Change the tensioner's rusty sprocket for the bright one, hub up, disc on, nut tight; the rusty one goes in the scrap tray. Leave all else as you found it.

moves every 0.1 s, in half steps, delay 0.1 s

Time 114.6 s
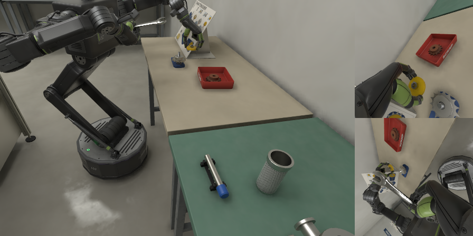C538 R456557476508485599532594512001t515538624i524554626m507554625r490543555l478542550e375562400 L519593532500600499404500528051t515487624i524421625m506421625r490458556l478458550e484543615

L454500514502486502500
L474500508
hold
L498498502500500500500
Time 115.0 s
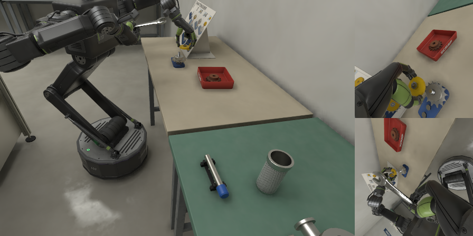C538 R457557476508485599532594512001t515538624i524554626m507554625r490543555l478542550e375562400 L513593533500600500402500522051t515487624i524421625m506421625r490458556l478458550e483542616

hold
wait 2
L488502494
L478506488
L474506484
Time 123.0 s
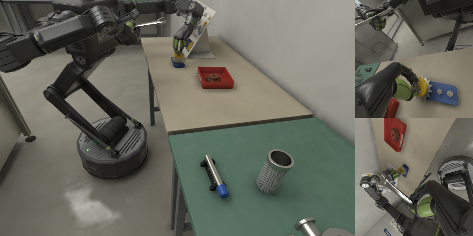C538 R457557476508485599532594512001t515538625i524554626m506554626r490543555l478542550e375562400 L506600529500600501571500571012t517466625i523439626m506439625r490458556l478458551e489557607

hold
hold
L498494496500542500500
L498494496500586500500t497487496e518496420
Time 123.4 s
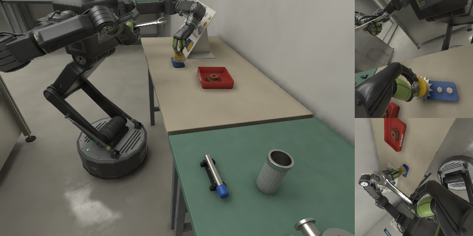C538 R457556476508485599532594512001t515538625i524554626m506554626r490543555l478542550e374562400 L506600529500600500575499567012t516466624i523439626m506438625r490457556l478458551e490557604

L496494496500604500500
L496494496500596500500t498490497i500505498m500504498
L496494496500558500500t499497499i500502500m500501500
L496494498500518500500t500501500i500499500m500499500
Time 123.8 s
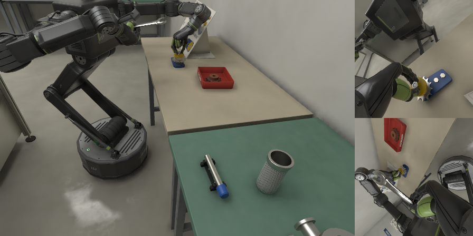C538 R457557475508485599532594512001t515538625i524554626m506554626r490543555l478542550e374562400 L506600528500600500600500504013t516466624i524439625m506438625r490457556l478458551e493557588

L496494498500488502500t500503500i499496500m500497500
L496494500500468502500t500504500i500495500m500495500e498498522
L498498502500440500500t499506500i500493500m500495500r500501502l500502504
L498498502500414500500t499506499i500496500r500502506l500501503e488500578
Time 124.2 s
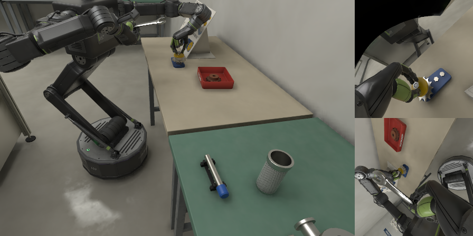C538 R456557475508485599532594512001t515538625i524554626m506554626r490543555l478542550e374561400 L506599528500600500598500518021t516471625i524435626m506434625r490457556l478458551e493557593

L498498504500400502500t499503500r500501504l501502506
L498496504500398502500l500500503e473492592
L498496502500398500500r500500502l500500503
L498496502500398500500l500500502
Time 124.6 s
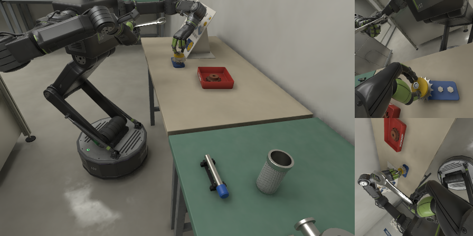C538 R457557476508485599532594512001t515538625i524554626m506554626r490543555l478542550e374562400 L506600528500600501562499578028t515475625i523432626m506432625r490459561l478460556e488555612

L498498502498398502500r500500502
L498500502498402502500r500500502e466466556
L498498500500410500500r500500502l501500501
L498496500500418500500
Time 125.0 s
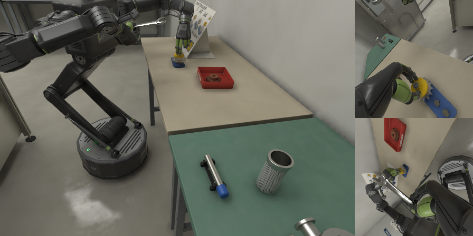C538 R457557476508485599532594512001t515538625i524554626m506554626r490543555l478542550e375562400 L506600528499600501494499600028t515475625i523432626m506432625r490459564l478460558e481549623

L498498500500420500500r500500502
L498500502500420500500r500501501l500501501e494458494
L498498500500420500500r500501501
Rt503513496m500495497 L498498502500416500500
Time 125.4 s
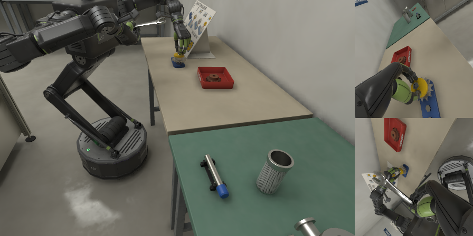C538 R457557476508485599532594512001t515538625i524554626m506554626r490543555l478542550e375562400 L506600528499600501439499580028t515475625i523432626m506432625r490459566l479461560e480542622

L498498500500410500500
L498498500500402500500e526466424
L498498500500400500500
L498498500502398500500
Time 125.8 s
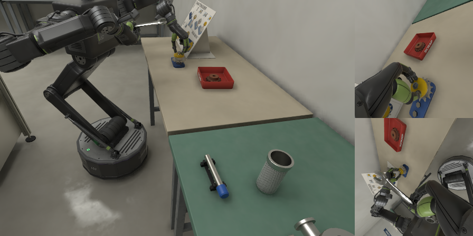C538 R457556476508485599532594512001t516538625i524554626m507554625r490543555l478542550e375561400 L506599528500600499403500524028t515475625i523432626m506432625r490460566l479461560e485536608

L498500500502398502500t500498500i500502500m500501500e519478394
L498500502502400502500t500494500i500506500m500505500
L496498502502404502500e504482410
L494498502502426502500t500494500i500506500m500505500e496476430
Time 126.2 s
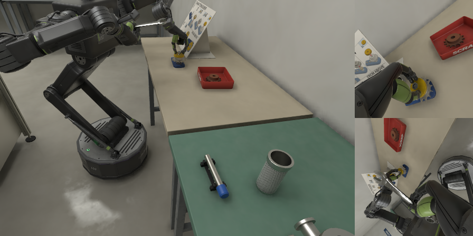C538 R457557475508485599532594512001t516538625i524554626m507554625r490543555l478542550e375562400 L506600528500600499412500452021t515471625i523435626m506435625r490460566l479461560e487532588

L496498502502460500500t499495500i500506500m500505500
L498498502500486500500t500499500i500504500m501500500
Lt500495498i500503499m500502499l500500499
L498500502t501490497i499505498m500504498r500500497l501500498
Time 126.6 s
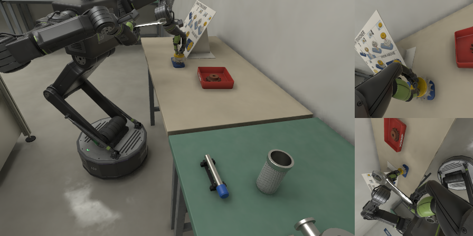C538 R457557475508485599532594512001t516538625i524554626m507554625r490543555l478542550e375562400 L506599528501600500428500430016t515469625i524439626m506437626r490460566l479461560e487530584

Lt502486495i499506497m500506497l501500497
Lt502487496r500500497
Lt502487496i499508497m500506498r500500497l501500497
L500498502500510500500t502491498i499506499m499504499r500500497
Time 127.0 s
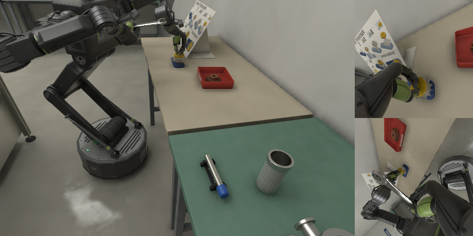C538 R456557475508485599532594512001t516538625i524554626m507554625r490543555l478542550e375562400 L506599528500600500428500431013t515467624i524439625m507438625r490460563l479461557e487530583

L500498502500548500500r500500497l500500498
L500498502498588500500r500500497l500500498
Rt501513495i498491496m499496498 L500498504498604500500i498507498l500500498e487502592
L500498504498608500500t502488496m501504498r499499498l500499498
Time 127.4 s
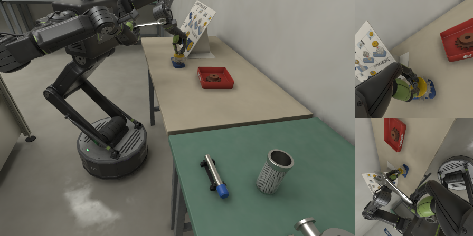C538 R456557475508485599532594512001t516538625i524554626m507554625r490543555l478542550e375562400 L506600528499600500405499468013t515467624i524439626m505439625r491460559l479461554e486530596

L500498502498608498500t502487496i498508497
L500496502498608498500t501486496r499499498l500499499e475534600
L500496500498598498500m500504499r500499499l500499499
L500496500498592498500e474516562
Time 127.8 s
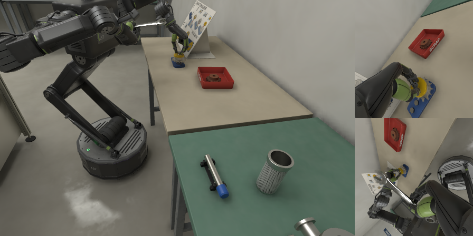C538 R457556476508485599532594512001t516538624i524555626m506554625r490543555l478542550e375562400 L505600528499600500410499544013t516468625i524439626m506440624r490459557l479460552e481537617

L500496500498586500500r500498499l500499499
L500494500498580500500
L500494500498576500500
L500496500498574500500e504518504
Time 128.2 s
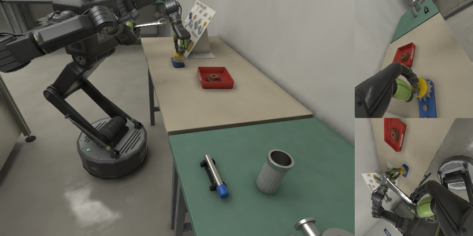C538 R457557476508485599532594512001t516538624i524555626m506554625r490543555l478542550e375562400 L506600528499600501453499588013t516468625i523440626m506440625r490457556l478459551e479541624

L500494498498574500500
L498494498498574498500
L498496500500582500500
L498496500500596500500e534530448
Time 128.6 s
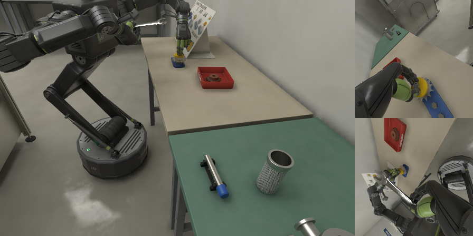C538 R457557476508485599532594512001t516538624i524555626m506554625r490543555l478542550e375562400 L506600528500600500505500600013t517468625i523439626m506440625r490457556l478459551e482547620

L498494498500604500500
L498494498500608500500
L496496498500610502500e535512402
L496496500500610502500
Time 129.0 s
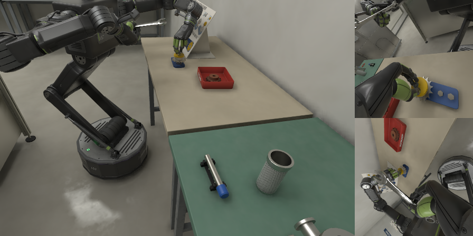C538 R457557476508485599532594512001t516538624i524555626m506554625r490543555l478542550e375562400 L506600528501600500573499569013t517467625i524438626m506440625r490457556l478459551e490552604

L496496500500610500500t498487496m500503499l500499500e521498396
L496496500500610500500
L496496500502582500500t499494498i499504499m500501499
Lt501500500i500499500m500500499l500501500
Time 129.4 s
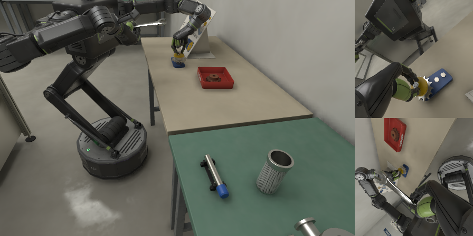C538 R457557476508485599532594512001t516538624i524555626m506554625r490543555l478542550e375562400 L506600528500600499600500498012t516467625i524438626m506440625r490457556l478458551e493552586

L496496502502498500500t501503500i500498500m500498500
L496496502502478500500t501505500i500496500m500496500
L496498504502450500500t500507500i500494500m500493501r500501502l501501502e498494536
L498498504502416500500t499506500i500496500r500501504l501502503
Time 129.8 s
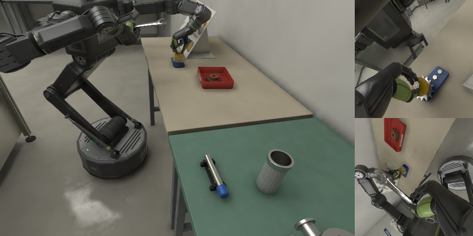C538 R456557475508485599532594512001t516538624i524555626m506554625r490543555l478542550e374562400 L506599528500600500600500502020t517471625i524435626m506437625r490457556l478459551e493552589

L500496504500394500500t498503499r500503505l501501505
L498496504500388502500t499500500r500501506e475496602
L498496504500388502500l500500502
L498496502500386502500r500499503l500500502e461482594
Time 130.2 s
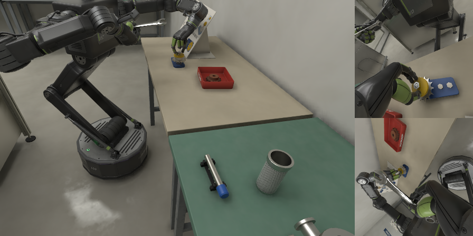C538 R457557476508485599532594512001t516538624i524555626m506554625r490543555l478542550e374562400 L506600528500600501571499571028t516475624i524432626m506433626r490460563l478460556e488551609

L498498502500392500500r500500502
L496498502498404500500r500500502l501500502e462458558
Rt501512496i497489496m500495497 L496498502498412500500t499500500
L498498502500420500500l500500501
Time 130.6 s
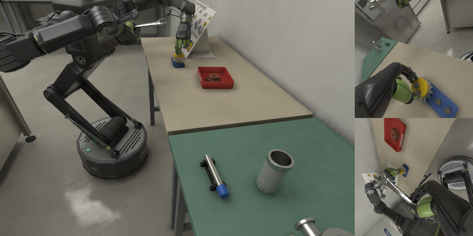C538 R457557476508485599532594512001t516538624i524555626m506554625r490543555l478542550e375562400 L506599528500600501503499600027t516474625i524432626m506433626r490459565l479461558e480543622

L498498500500426500500l500500501e480452506
L498498500500430500500
L496498500500430502500
L496500502500428500500e506490486
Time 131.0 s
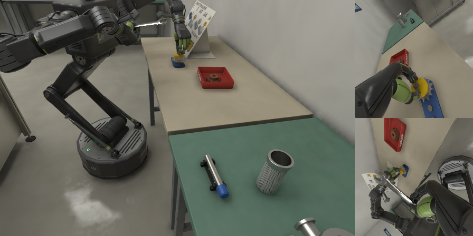C538 R457557476508485599532594512001t516538624i524555626m507554625r490543555l478542550e375562400 L506599528500600501451499587027t515474625i524432626m506433626r490459566l478461559e477533621

L498498502500426500500e520518480
L500498502500414500500e532528462
L500500502500398500500
L500500500500390500500
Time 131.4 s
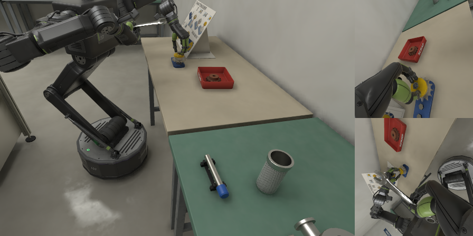C538 R457557476508485599532594512001t516538624i524555626m507554625r490543555l478542550e375562400 L506600528499600500410499544027t515474625i524432626m506433626r490459566l478461559e483536613

L498496498502388500500t500497500i500505500m500503500
L496498500502392500500t500494500i500507500m500506500e521480392
L496500502502400500500t500494500i500507500
L498498504502430502500t500495500i500508500m500506500
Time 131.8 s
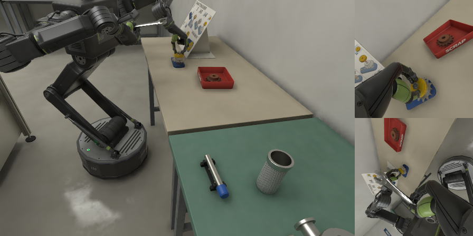C538 R457557475508485599532594512001t516538624i524555626m507554625r490543555l478542550e375562400 L506599528501600499406500466019t515470625i524437626m506437626r490459566l478461559e487533592

L498498502502466502500t500494499i500507499m500506499
L498500504500488502500t500499499i500506499m500501499
Lt501494498i499503498m500503498
L496498502t501489497i499505498m500505497r500500497l500500498
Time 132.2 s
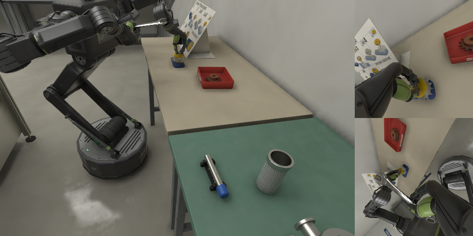C538 R457557476508485599532594512001t516538624i524555626m507554625r490543555l478542550e375562400 L506599528500600499417500444014t515469625i525442626m506438626r490459566l478461559e488533588

Lt501485495i498506497m499507497l501500497
Lt501486496i498507498r500500497
L498498502500530500500t501488496m499508497r500500497l501499498
L498498504500572500500r500500497l501499498e492496560
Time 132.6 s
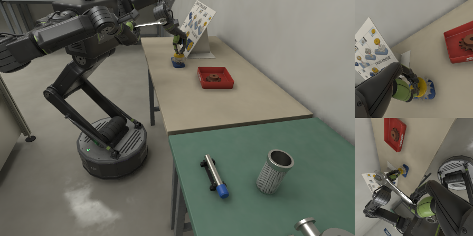C538 R457557475508485599532594512001t516538624i524555626m507554625r490543555l478542550e375562400 L506599528500600500416500446012t515466624i524441626m506438625r490459563l479461556e488533590

L498498504498596498500t500491498i499506498m500506498l500500498
L500498504498600498500r500500497l500500498
L500498504498602500500t499489497i499507498l500500498e475524598
L500496502498604500500t500487496m500506498r500499497l500499498
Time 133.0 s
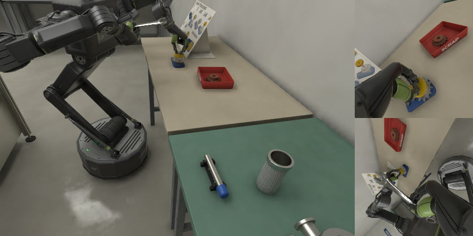C538 R456557476508485599532594512001t516538624i524555626m507554625r490543555l478542550e374562400 L505600528499600500401499513012t516467625i524442626m506439625r490459559l479460554e484536609

L500496502498598498500l500499498
L500496502498588498500e476518558
L502496502498582498500m500506497r499499499l500499499
L502496502498578500500t499487496
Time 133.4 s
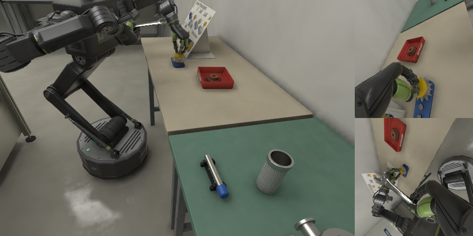C538 R457557476508485599532594512001t516538624i524555626m507554625r490543555l478542550e375562400 L505600528500600501432499573011t516467624i524442626m506439626r490459557l478459552e479541622

L502496502498576500500e498520514
L502496500498574500500
L502494500496576500500e512524490
L502494500496580500500
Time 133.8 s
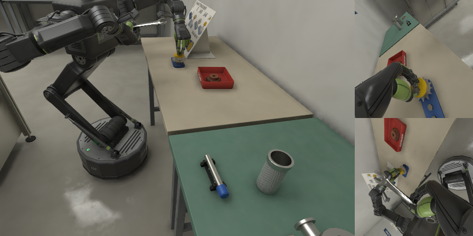C538 R457556476508485599532594512001t516538624i524555626m507554625r490543555l478542550e375562400 L505600528500600501481499598011t516467625i524442626m506440625r490458557l478458551e480545623

L502496500498588500500
L502496498498598500500r500499499e534528444
L502494498498604500500
L502494498498602500500
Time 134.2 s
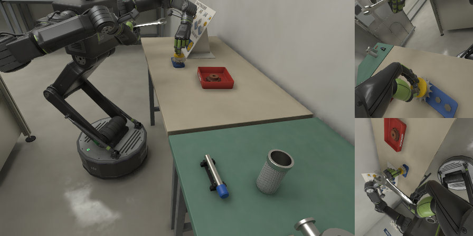C538 R457556476508485599532594512001t516538624i524555626m507554625r490543555l478542550e375562400 L505600529500600501547499588011t516467625i524442626m506439625r490458556l478458551e487552612

L500496498498602500500e531506408
L500496496498604500500
Rm499496498 L498496496500604500500t497487496i498507497
L498496496500600500500t498489496i498506497m500505498e513496404
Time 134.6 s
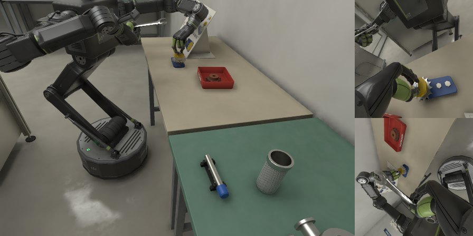C538 R457557476508485599532594512001t516538624i524555626m507554625r490543555l478542550e375562400 L506600529500600500595500532011t516467624i524442626m506439625r490457556l478458551e492553593

L498496496500568500500t499495499i499503499m500502499
L496496496500524500500t500501500i500499500m500499500
L496496498500492500500t500503500i500498500m500497500
L496496500500474500500t499505500i500496500m500495500
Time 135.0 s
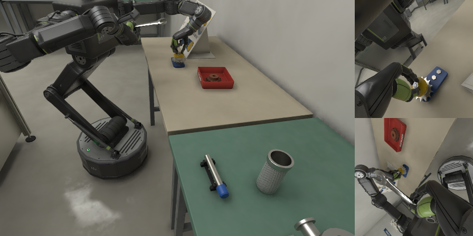C538 R457557476508485599532594512001t515538624i524555626m506554625r490543555l478542550e374562400 L506600528500600500600500495014t517468625i524440626m506438625r490457556l478458551e493553586

L498496500502442500500t498507500i500490500m500493500r500500503l501502502
L500496502502408500500t498507499i500490499m500496500r500501503l500501503e490502578
L500496504500392502500t499502500i499495500r500502507l501502506e481494596
L498496506500388502500i499500500
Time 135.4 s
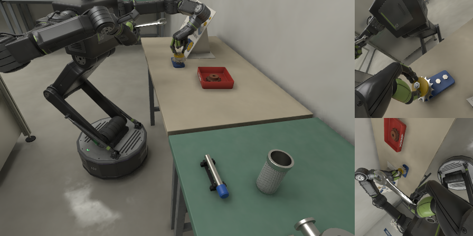C538 R457557475508485599532594512001t515538624i524555626m506554625r490543555l478542550e374562400 L506600528501600501590499543030t515476624i524430625m506432625r490458559l478459553e491552600

L498498504500386500500i500502500r500500504l500500503
L498498502500388500500r500500502l500500502e462478588
L498498502498394500500r500500502l500500502
L498496502498406500500e464458552
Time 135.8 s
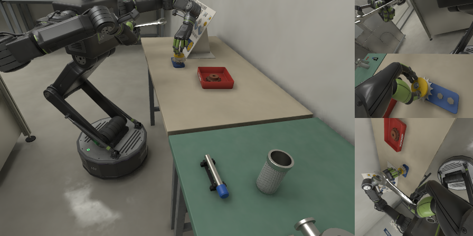C538 R457556476508485599532594512001t515538624i524555626m506554625r490543555l478542550e374562400 L506600528500600502530498595028t515475625i524432625m506432625r490459564l478460558e483548619

L498498500498414500500
L498498500498420500500r500501501
L498498502498426500500
L498498502500428500500
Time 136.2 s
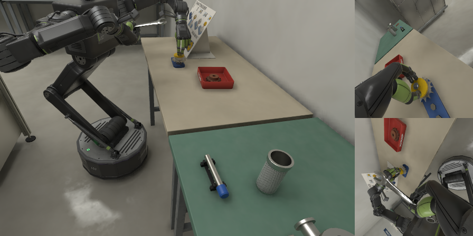C538 R457557476508485599532594512001t515538624i524555626m506554625r490543555l478542550e375562400 L506600528500600500468500595028t515475625i524432625m506432625r490460566l478461559e478540623

L498498500502426502500e506486484
L498498500500420500500e518510478
L500498502500414500500e526516464
L500498502500404500500
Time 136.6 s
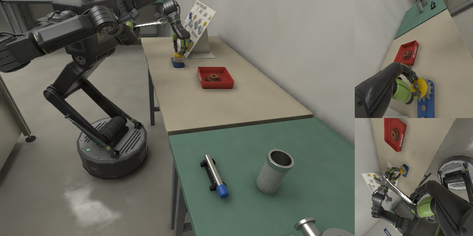C538 R457557476508485599532594512001t515538624i524555626m506554625r490543555l478542550e375562400 L505600528500600500422500563028t515475625i524432625m506432625r490460566l478461559e481539619

L498500500500398500500
L498498500502390500500
L498498502502390502500t500494500i500505500m500505500e523474390
L498500502502396502500
